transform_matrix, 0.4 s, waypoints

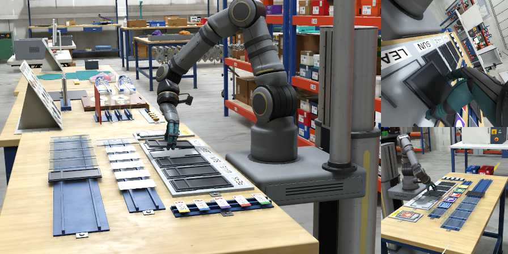R 335 -134 36, 20 1 -98, 1 100 1, 78, tips 14 -5 104, 17 86 104, 3 86 105. Base. Camera 651 1489 423, -22 -95 -20, -97 23 -2
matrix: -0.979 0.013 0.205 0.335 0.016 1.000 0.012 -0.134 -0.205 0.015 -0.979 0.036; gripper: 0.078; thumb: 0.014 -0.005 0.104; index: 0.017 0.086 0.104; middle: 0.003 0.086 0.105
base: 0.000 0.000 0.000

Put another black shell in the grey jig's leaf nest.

matrix: -0.979 0.012 0.203 0.317 0.014 1.000 0.011 -0.150 -0.203 0.014 -0.979 0.027; gripper: 0.063; thumb: 0.013 0.002 0.106; index: 0.018 0.078 0.106; middle: 0.003 0.083 0.105
